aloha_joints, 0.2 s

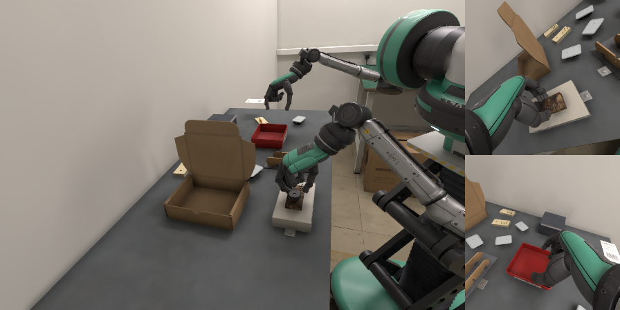R joints -42 38 68 129 77 -67 30, 337 -476 134, 25 40 -88, 85 -52 1, 38, tips 15 10 124, 15 83 125, 6 44 75, -10 40 66, -21 39 60. L joints 46 12 -55 113 17 -94 40, 443 -71 66, 0 0 -100, -92 40 0, 24, tips 14 -26 124, 25 -65 125, 7 -66 126, -10 -41 57, -22 -41 52. Torso joints 233. Base. Camera 680 405 463, -15 -86 -49, -97 22 -9
[0.803, 0.205, -0.963, 1.981, 0.295, -1.634, 0.699, 0.25, 0.014, -0.026, 0.124, 0.025, -0.065, 0.125, 0.007, -0.066, 0.126, -0.010, -0.041, 0.057, -0.022, -0.041, 0.052, -0.729, 0.668, 1.179, 2.247, 1.338, -1.177, 0.521, 0.40, 0.015, 0.010, 0.124, 0.015, 0.083, 0.125, 0.006, 0.044, 0.075, -0.010, 0.040, 0.066, -0.021, 0.039, 0.060, 0.233, 0.000, 0.000, 0.000]

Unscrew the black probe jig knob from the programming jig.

[0.779, 0.252, -0.950, 2.041, 0.308, -1.642, 0.700, 0.34, 0.014, -0.021, 0.124, 0.025, -0.071, 0.125, 0.007, -0.071, 0.126, -0.010, -0.041, 0.058, -0.022, -0.040, 0.053, -0.729, 0.670, 1.181, 2.250, 1.337, -1.179, 0.526, 0.40, 0.015, 0.010, 0.124, 0.015, 0.084, 0.125, 0.006, 0.044, 0.075, -0.010, 0.040, 0.065, -0.021, 0.039, 0.060, 0.232, 0.000, 0.000, 0.000]
